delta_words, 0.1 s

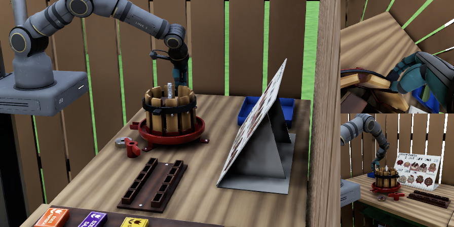R 12 526 1654, -5 98 -17, 30 18 94, 26, tips 14 20 105, 18 58 105, 6 58 105. Base. Camera 670, -1 35 94, 100 4 0

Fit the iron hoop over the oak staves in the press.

R left 2 up 7 ccw 2 tipleft 2 close 15t505541478i500478492m499483494 B500500500
